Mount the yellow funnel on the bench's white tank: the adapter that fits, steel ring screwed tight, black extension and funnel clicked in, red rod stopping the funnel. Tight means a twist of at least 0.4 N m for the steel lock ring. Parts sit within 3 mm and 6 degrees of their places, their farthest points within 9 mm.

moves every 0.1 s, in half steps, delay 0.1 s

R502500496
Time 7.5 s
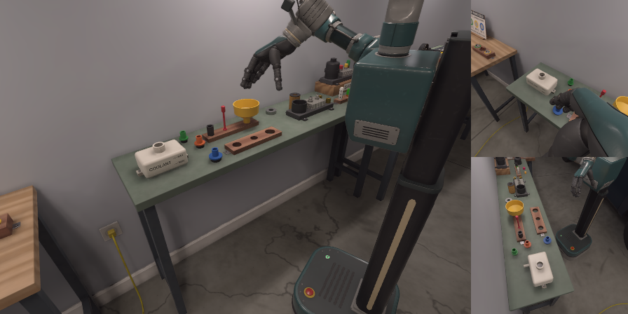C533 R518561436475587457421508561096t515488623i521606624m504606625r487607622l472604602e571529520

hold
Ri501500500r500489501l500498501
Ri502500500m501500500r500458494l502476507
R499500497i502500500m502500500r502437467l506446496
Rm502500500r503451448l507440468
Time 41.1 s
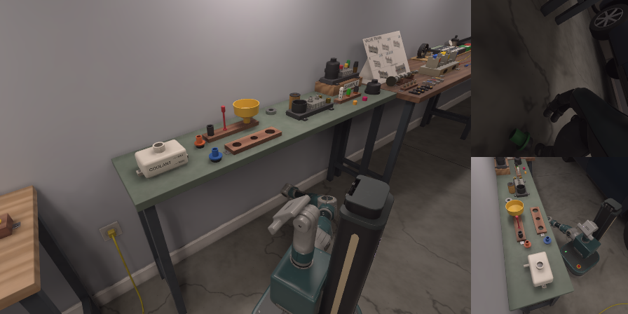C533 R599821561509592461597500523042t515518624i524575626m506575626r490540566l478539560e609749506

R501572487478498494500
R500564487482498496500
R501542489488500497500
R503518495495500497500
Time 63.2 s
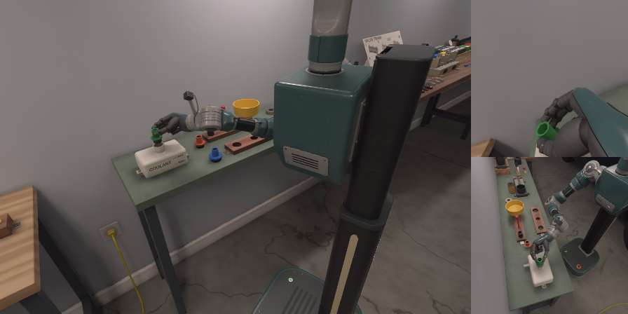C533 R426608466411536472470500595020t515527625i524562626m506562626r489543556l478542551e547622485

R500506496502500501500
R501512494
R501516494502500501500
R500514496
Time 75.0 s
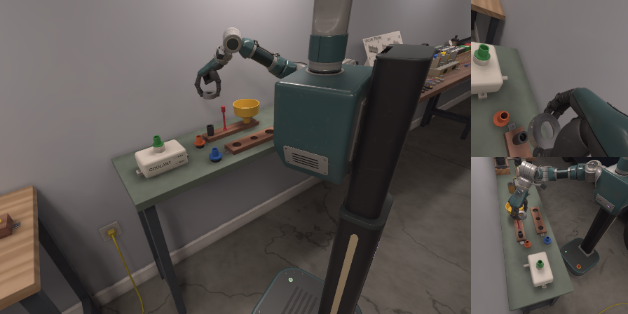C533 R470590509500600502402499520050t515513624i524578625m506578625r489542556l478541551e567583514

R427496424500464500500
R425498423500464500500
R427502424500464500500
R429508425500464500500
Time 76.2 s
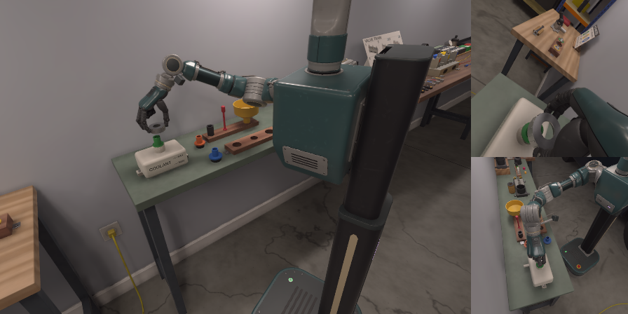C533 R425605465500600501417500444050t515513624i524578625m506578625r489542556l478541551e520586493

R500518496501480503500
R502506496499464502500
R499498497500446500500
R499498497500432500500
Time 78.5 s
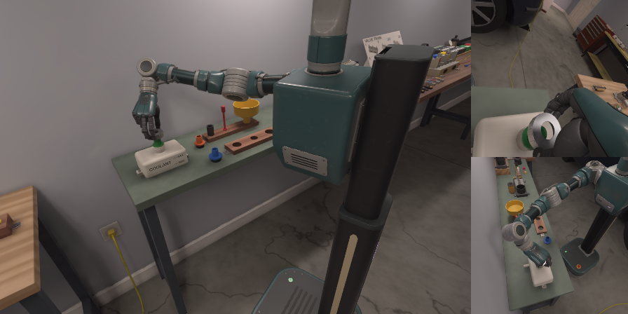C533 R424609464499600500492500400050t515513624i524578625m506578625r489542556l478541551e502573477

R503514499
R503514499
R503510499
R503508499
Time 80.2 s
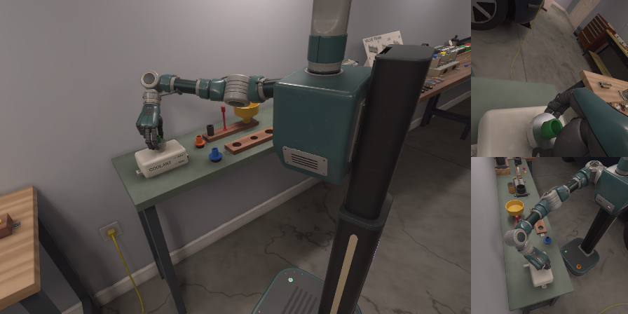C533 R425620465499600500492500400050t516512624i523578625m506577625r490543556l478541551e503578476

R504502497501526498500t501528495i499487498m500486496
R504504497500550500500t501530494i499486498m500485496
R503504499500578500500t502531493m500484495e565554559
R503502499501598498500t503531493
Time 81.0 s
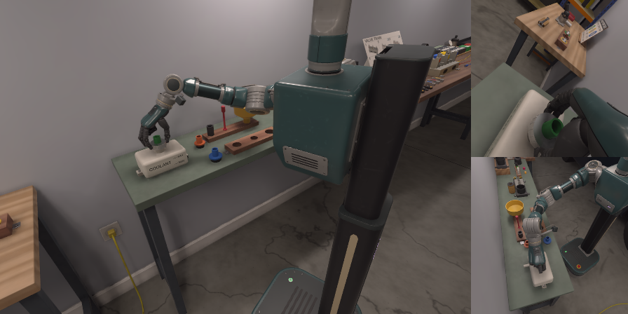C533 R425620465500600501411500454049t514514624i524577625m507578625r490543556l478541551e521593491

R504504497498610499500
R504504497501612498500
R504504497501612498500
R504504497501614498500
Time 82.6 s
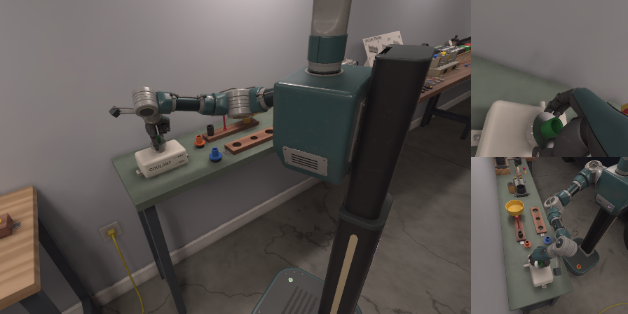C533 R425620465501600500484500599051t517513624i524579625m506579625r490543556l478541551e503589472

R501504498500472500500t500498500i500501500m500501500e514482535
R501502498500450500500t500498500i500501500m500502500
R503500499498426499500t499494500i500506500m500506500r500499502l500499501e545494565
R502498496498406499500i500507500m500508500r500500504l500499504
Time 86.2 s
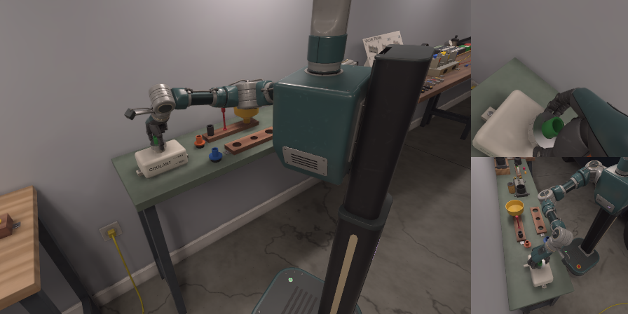C533 R425621465500600500448500586049t516514624i524578625m506578625r490541557l478541552e512586485

R504502495501564498500e459468456
R504502495501536498500
hold
R504500497499502497500
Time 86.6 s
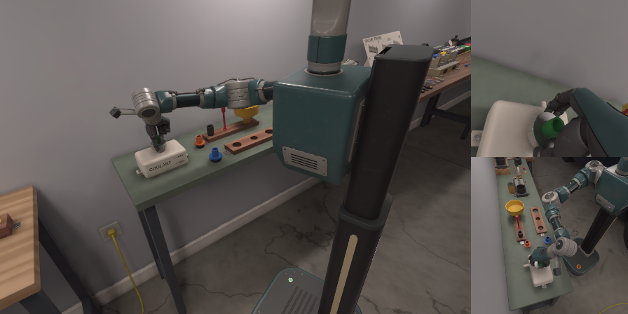C533 R425621465500600501486499599049t516514624i524578625m506578625r490542556l478542551e503582476

hold
Rt500522496i499487498m500488497r500501500
Rt500508499i500496499m500496499e499492502
R504502495499498497500t500499500i500501500m500501500r500499500
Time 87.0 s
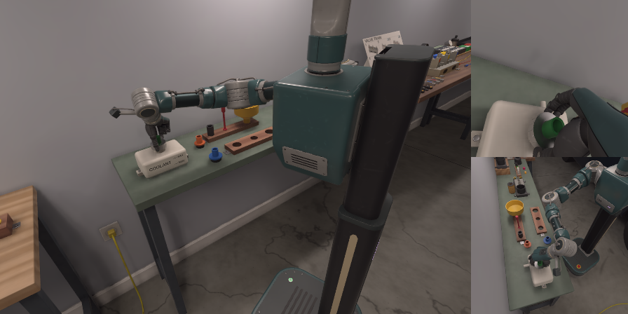C533 R425621465500600500486500599049t516514624i524578625m506578625r490542556l478542551e503581476

R503502495498494499500t500499500i500501500r500499500e499486506
R502500496500490500500t500498500i500501500m500501500e504486511
R502500496500474500500t500498500i500501500m500501500e515490525
R502500496500452500500t499494500i499505500m500505500r500500501l500499501
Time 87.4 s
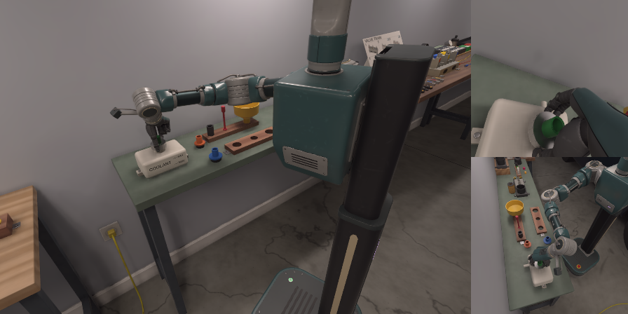C533 R425621465501600500480500598054t516511624i525581625m506580625r490542556l478542551e503579477

R501498498500426500500i499508500m500508500r500498503l501497503
R501498498500408500500m500506500r500499506l500499503
R503500499500400500500t500499500i500502500m500502500l501499505
R503500499500398500500r500500503l501499504
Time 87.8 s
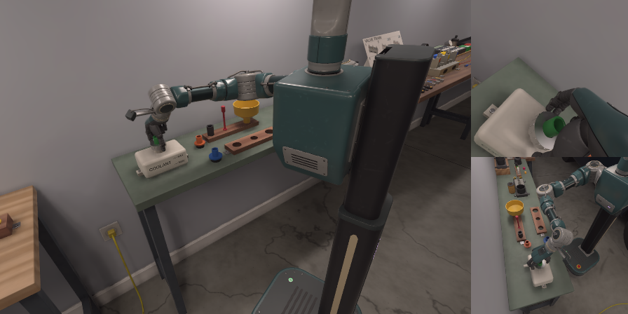C533 R425621465501600501430500572067t515506624i524588625m506588625r490540561l478540554e512578488

R501498498499398502500r500500502l500500503
R501498498499400502500i500499500r500500502l500500502
R500498500499404502500r500500502l500500502
R498496499499408502500t500501500r500500502
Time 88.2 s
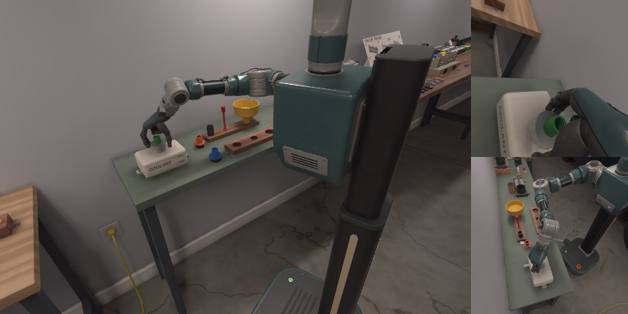C533 R425621465501600502400501506066t515506624i524587625m506587625r490540564l478540558e523579498

R498498499499410502500r500500502
R499498497497412501500
R501498498497410501500
R501498498499406502500
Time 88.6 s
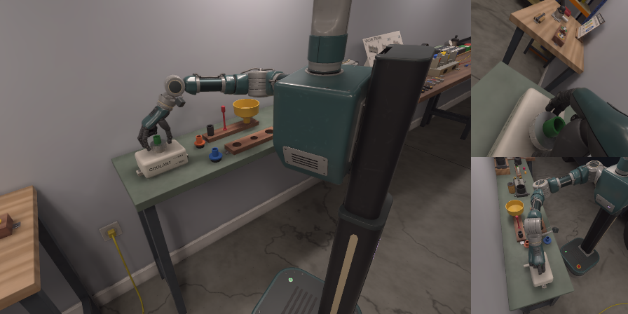C533 R425621465500600501418501443065t515507624i524587625m506587625r490540566l478539559e523580499

R500500496501410503500t500504500i500495500m500496500e441482452
R500498496501424503500t500505500m500495500
R502496496500446500500i500495500m500495500
R502498496500474500500t500504500i500495500m500495500
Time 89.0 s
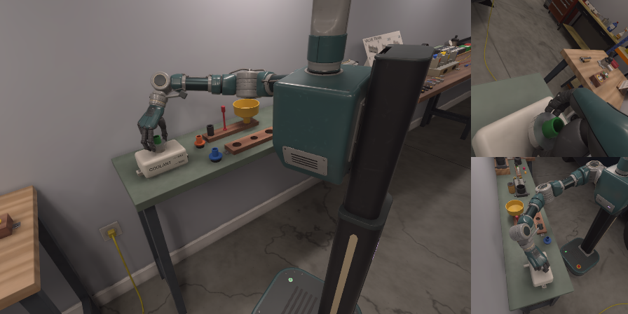C533 R425621465499600500464500407057t515510624i524583625m506583625r490540566l478539559e513578490

R501500498502496501500t500504500i500495500m500495500
R503500499502506501500t499499500i500495500m500495500
R501500498500514500500t499501500i500499500m500499500
R501500498501532498500t501513499i499494500m500494499r500500498l501500499
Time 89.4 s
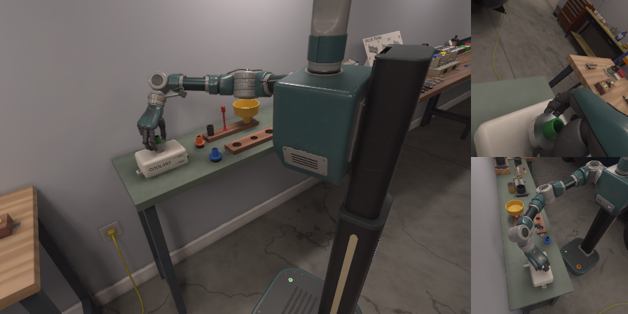C533 R425621465499600500467500405053t515511625i524578625m506579626r490540566l478539559e511577487

R501500498501554498500t502525496i499490499m500489497r500500497l501500497
R503500499500576500500t503530494i498486498m500486496r500500497e556506550
R503500499500588500500t503528494r500500497l501500498
R502500496500588500500t503529494i498483497m500484496r500500497l501500498
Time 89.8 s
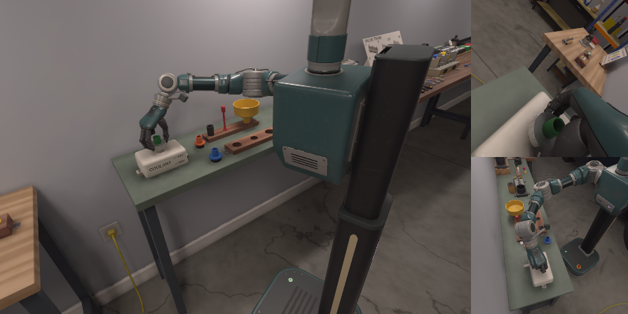C533 R425621465500600501430500429049t515515624i524578626m506579625r490540563l479540556e519579495

R502500496501586498500l500500498e526494521
R502500496501586498500r500500497l500500498
R501502498501588498500
R504502497503592499500t505529494r500501497l500501498
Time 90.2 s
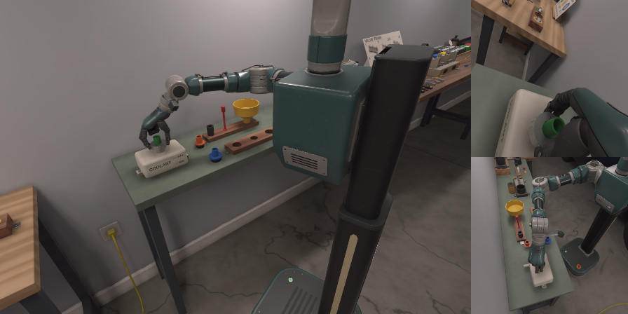C533 R425621465500600500401500484049t514515624i524578626m506579625r490540560l479540554e525577500

R504502497503596499500
R502502496501600498500
R502502496501604498500r500501499l500501499
R502502496502604496500
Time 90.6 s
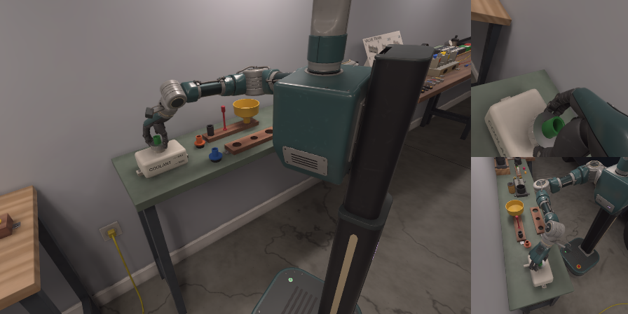C533 R425621465500600500415500552048t516515625i524578626m506578625r490541557l478541552e519577496

R502502496502604496500e434500428
R502502496502594496500t503529493r500501499l500501499
R502502496502576496500
R504502495499552497500
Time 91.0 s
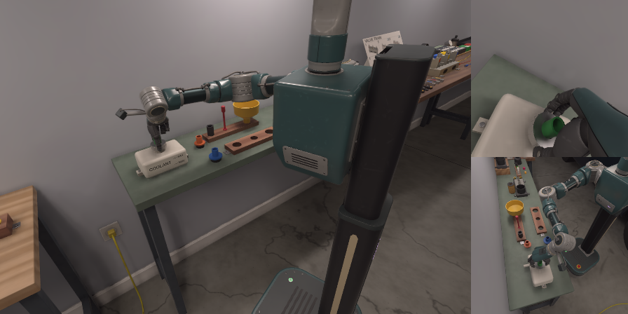C533 R425621465500600500469500595048t516514625i524578626m506578625r490542557l478542551e507577483

R504502495499526497500
hold
hold
R502502496501498498500t501524496i498486498m500488497r500501500
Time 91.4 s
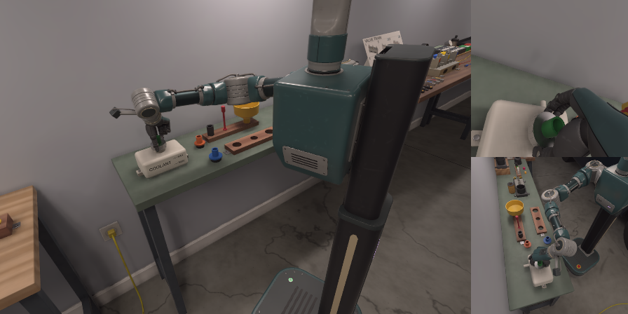C533 R425621465500600500486500599048t517514625i524578626m506578625r490542556l478542551e503578477

Rt500509499i499495499m500495499
R502502496498496499500t500499500i500501500m500501500r500499500
R502502496498490499500t500499500i500501500m500501500r500499500
R502502496500472500500t500499500i500501500m500502500
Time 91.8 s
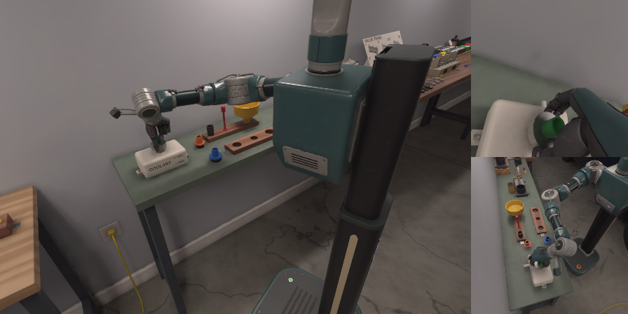C533 R425621465500600500484500599052t517513625i524579626m506579625r490542556l478542551e503578477

R502500496501450498500t500498500i500502500m500502500e526496539
R502498496500424500500t499495500i500504500m500504500r500500501l500500501
R501498498500406500500t499493500i500508500m500507500r500500503l500498503e557490571
R503498499500398500500t498496500i499506500m500505500r500499504l501498505
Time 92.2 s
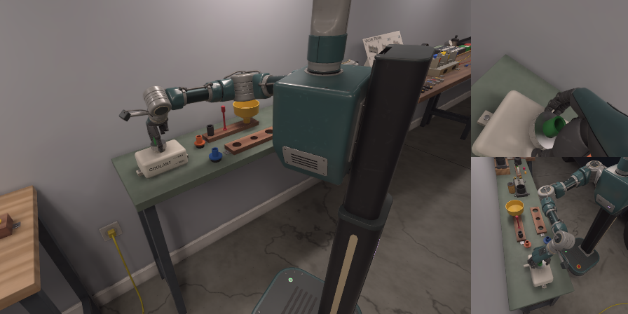C533 R425621465501600500444500583059t517509625i524583626m506583625r490542557l478542551e509578485

R503498499499396502500i499502500r500499507l500499503
R501498498499394502500l501498503
R501498498499396502500r500499504l501498503e543496535
R499496497499404502500r499500502l501499504e527486523
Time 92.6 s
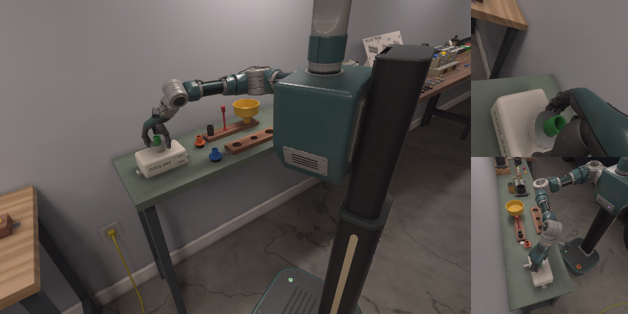C533 R425621465501600501402501520066t515506625i523587626m506587625r491541564l478539556e521577498

R498496499499412502500l500500502
R498498499499416502500r500500501
R499498497497416501500l500500501
R499498497500416500500
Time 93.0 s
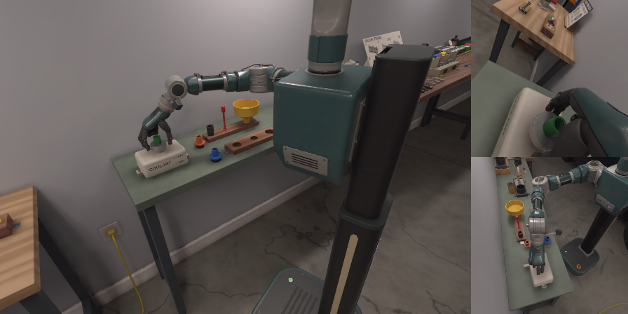C533 R425621465500600501410500457066t515506625i523587626m506587625r490540566l479539559e525576500

R501498498500410500500
R502500496499404502500t500501500i500499500m500498500e437492446
R500498496499416502500t500504500i500496500m500495500
R500496496501434503500
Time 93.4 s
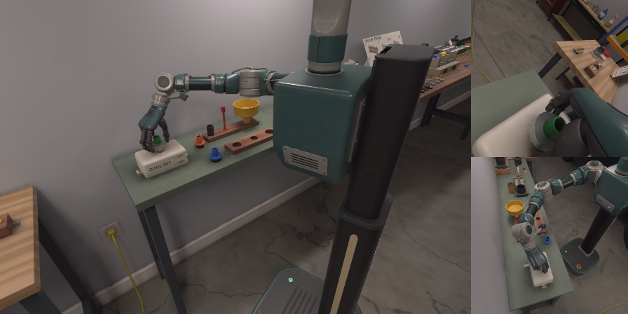C533 R425621465500600500456500410065t515507625i523586626m506586625r490540566l479539560e515577493

R502498496502462501500t500504500i500496500m500495500
R503500499500488500500t500504500i500496500m500495500
R503500499500502500500i500496500m500495500
R503500499502508501500t500498500i500495500m500495500
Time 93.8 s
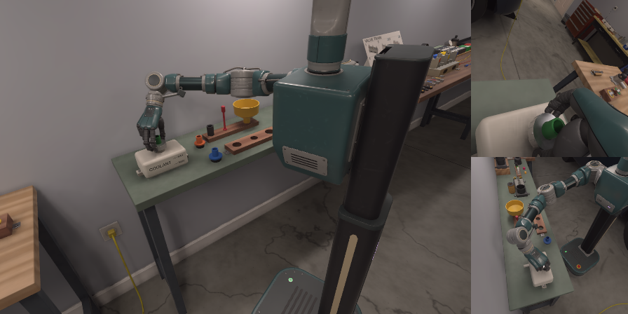C533 R425621465499600500477499403054t515511625i523581626m506580626r490540566l479539560e508575485

R501500498502526501500i500495500m501500500
R501500498501546498500i500498500e535504538
R502500501501568498500t500511499i500496499m500495498r500500499l500501499
R502498501500584500500t501522497i499491498m499489497r500500497l501500497
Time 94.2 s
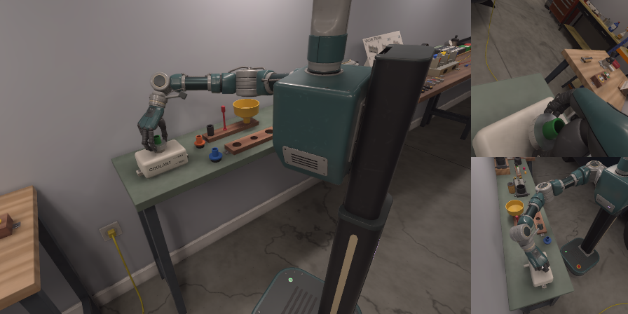C533 R425621465500600501454501411055t515509625i524578626m507579626r490540566l479539560e513576490

R501500498500590500500t502530494i499486497m499485496l501500497
R501498498500588500500i498486498m499485496r500500497l501500497
R501498498500586500500t503526495m500484496r500500497l501500497
R500500500502586501500t506526495r500500497e514522504
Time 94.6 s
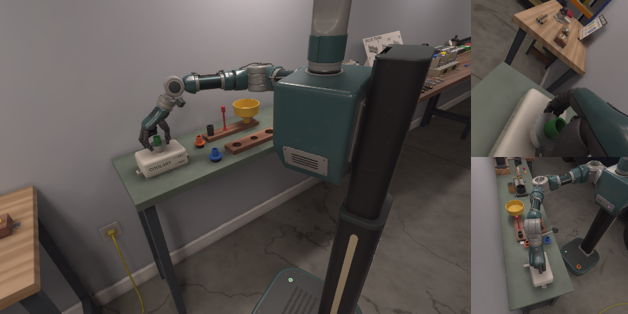C533 R425621464501600501411501455048t511514624i524577625m507579625r490540562l479539556e523575500

R500500504502590501500t511526495r500500497l500500498e500554487
R499500506502598501500t515526495m497483495r500500497l500500498
R500500509503600499500t519526495m497481495l500501498
R502500510503586499500
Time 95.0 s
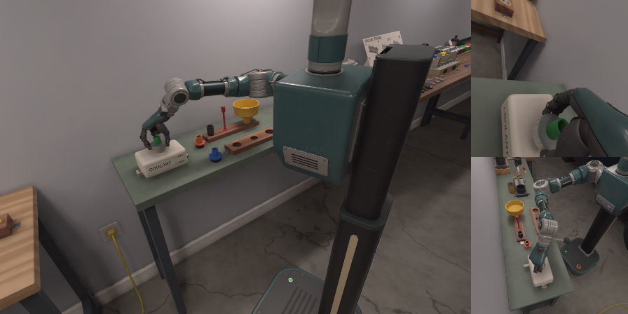C533 R425621463500600500401500516046t507516623i526574625m508581625r491540559l479539553e523580498

R502500519503568499500t511523495m497479494r499501498l500501499
R509500519503540499500t501518496l500501499
Rt495516496m497485496r500501499
Rr500501499l500501499
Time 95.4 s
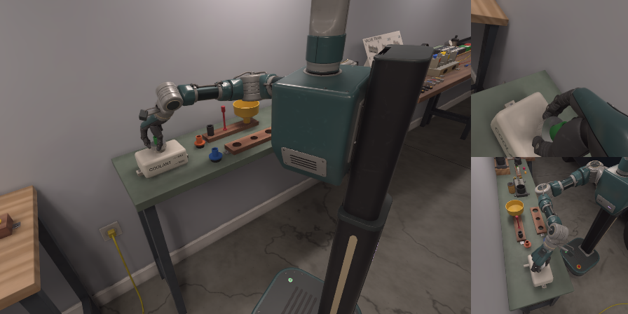C533 R423621461500600499413500549034t523525623i524569625m509579625r490541557l479541552e517581493

Rr500501499
Rt497511498i499496499m497489498
Rt499503500i500499500m499496500
R513502524503506499500t500499500i499500500m499500500r500499501l500499501
R511502523503504499500t500498500i499500500m499500500r500499501
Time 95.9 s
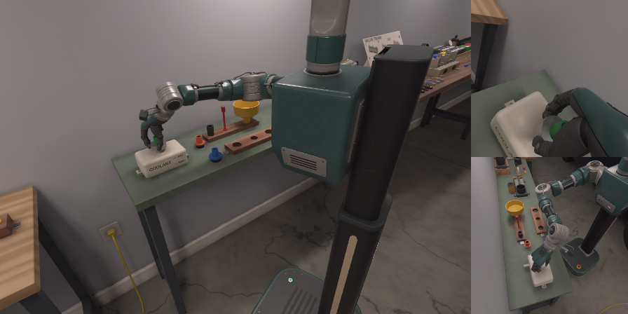C533 R423621462500600500413500550036t524525623i525571625m510581626r490542557l478541551e517581493

Rt497498500i498500499m499500499
R508502517502502496500t496498500i498499499m500500499
R508500515502500496500t494492500i498504499m499504499r500500501l501500501
R508488511t489485501i498510500m498510499r500499504l500500503
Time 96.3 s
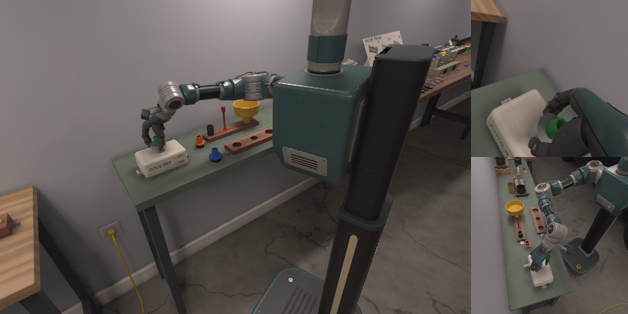C533 R424621464501600500413501550045t528520623i526577625m510583626r490541558l478540552e518581494

R506472507t487482500i498514500m497511499l500499503
R502448501t490486500i497513500m498505500
R500438496t497496500i499504500m499499500r500500502l501498503
R501448494t501502500i500498500m500496500r500500502
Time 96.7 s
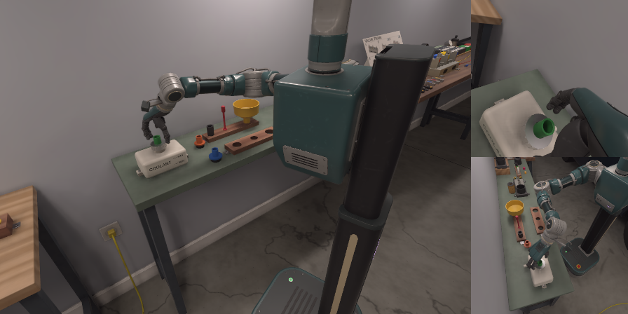C533 R425614466501600500413501550077t513501624i523593625m507593625r490540561l478539555e518579495

R500466496r500500502l501499502
R501482498r500500502l500500502
Rr500500502
Rr500500502
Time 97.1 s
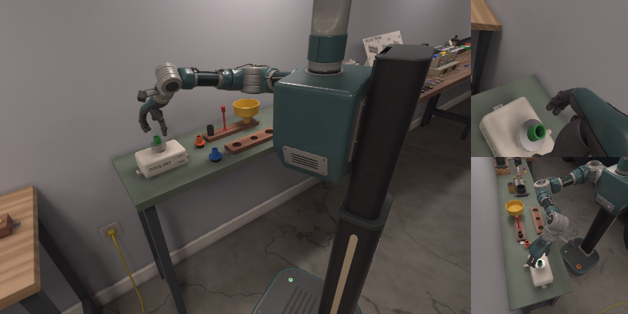C533 R425607465501600500413501550071t515504624i523590625m507590625r490540564l479538558e517575494

Rl500501501
hold
hold
R500500496
hold
R499500497
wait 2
R501498498
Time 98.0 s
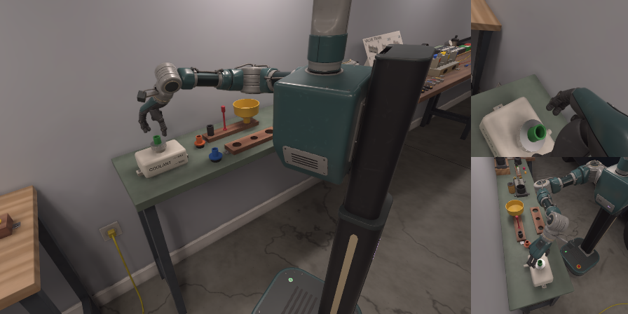C533 R425607465501600500413501550071t515504624i523590625m507590625r490540566l478539559e517575494

R505488503
R514482513502502501500t500504500i500496500m499497500
R534490536501508503500t500510500i500490500m499491500
R552506559499512502500t500503500i500498500m500499500e555504543
R565514574500514500500t500510500i500496500m500496500r500500499l501500499
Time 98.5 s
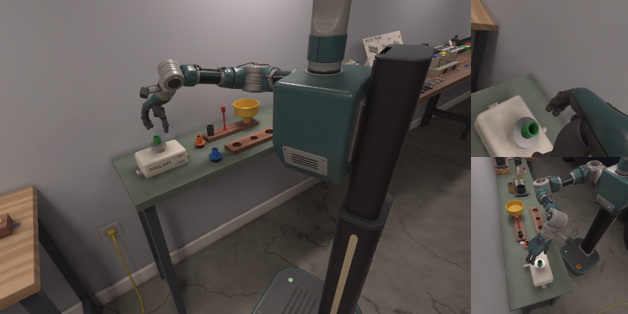C533 R428605469500600501414500552062t515508624i523585625m506586625r490540566l478539559e520574497

R567514578500514500500t500502500i500497500r500500501l501500500
R567516575500514500500t500504500i500495500m500495500
R565516574501514498500t500502500i500495500m500495500r500500501l500500501
R566516577501514498500i500499500m500499500e575500533
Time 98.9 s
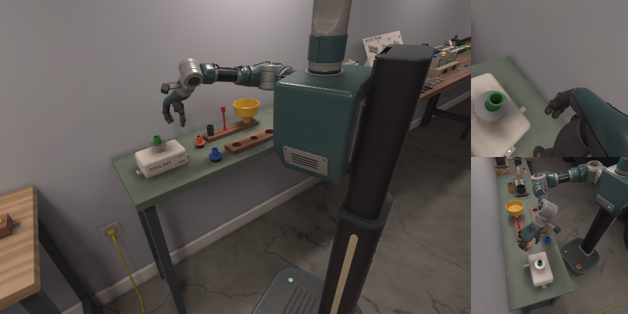C533 R442609486500600500420499560052t515514624i523581625m506582625r490540566l479539559e535577507

R566514577500516500500t501513498i500494499m500495499r500500498l500500498
R566514577500516500500t500501500i500499500m500498500r500500499l500500499
R565516574502514501500t500506500i500496500m500496500
R562524571502512501500t499494501i500502501m500500501r500500501l500500501
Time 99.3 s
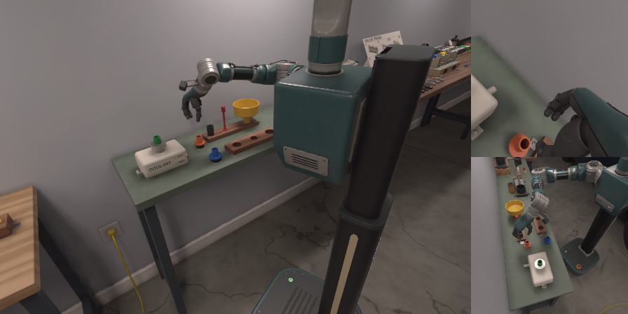C533 R456612503500600500428500569039t516522623i523576625m506577624r490540565l479539558e552577513

R554534560500512500500
R533536538
R513532515m500501500e520504500
R504518502
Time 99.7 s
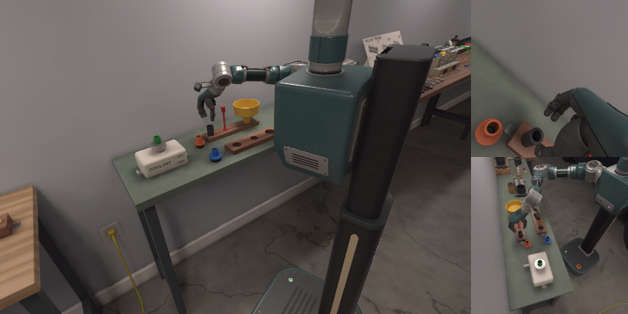C533 R467618516499600501433499575045t515517624i523577626m506577625r490540566l479539559e565579515

R501504498
hold
hold
R501516498500502500500
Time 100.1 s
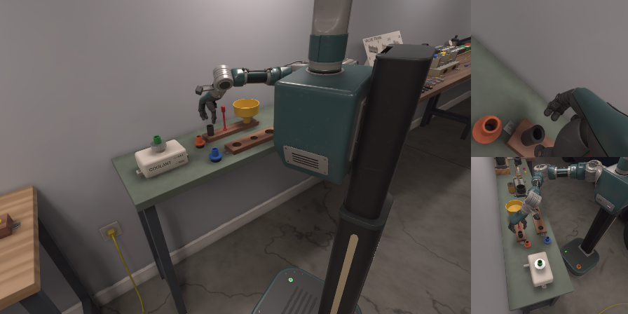C533 R468621516500600501433499574046t515516624i523577626m506578625r490540566l479539559e566579515

R501532498
R502544496
R500544496t500503500i500497500m500497500
R499530497t500505500i500494500m500495500
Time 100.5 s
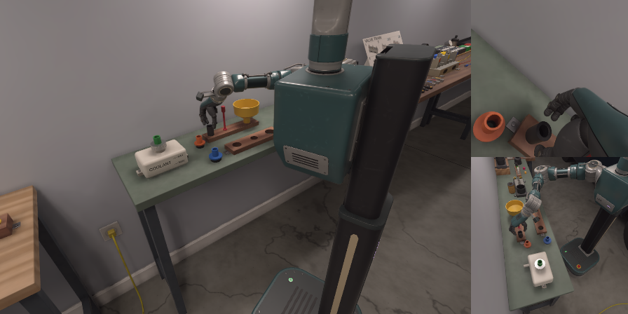C533 R468628516500600500434499575046t515516624i523577626m506578625r490540566l479539559e566582515

R501512498t500505500m500495500
R501502498t500504500i500494500m500495500
Rt500504500i500494500m500495500
Rt500504500i500494500m500495500
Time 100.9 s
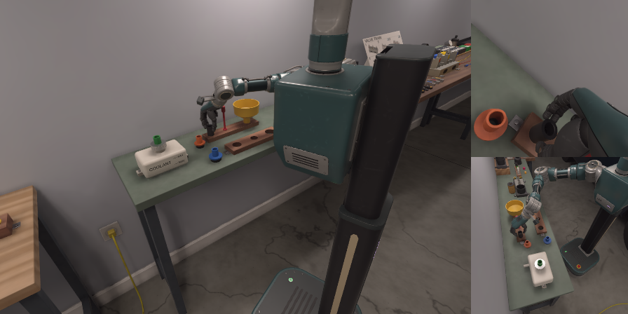C533 R468631516500600501434499575034t515522624i523570626m506571625r490540566l479539559e566584514

Rt500504500i500494500m500495500
Rt500504500i500494500m500495500
Rt500499500i500499500m500495500
Rt500503499i500497499m500499499
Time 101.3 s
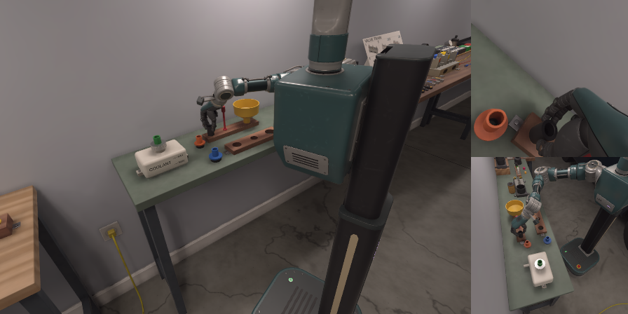C533 R468631516500600501434499575026t515524625i524564626m506566626r490540566l479539559e566584514

Rt501508498i500496498m500498498r500500499l500500499
Rt501511498i499495499r500500497l501500497
R502496496m500497499
R502490496i499495499r500500497l501501497
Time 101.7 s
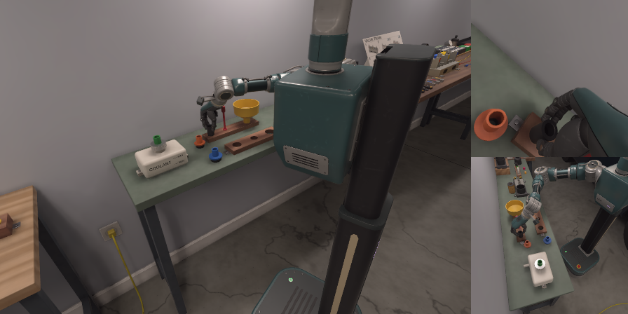C533 R468631516500600501434499575024t515525624i524564626m506566625r490540564l479539557e566584514

R501476498m500496499r500500497
R499464497i499494498l500500498
R499460497r500500497l500500498
R500466496l500500498
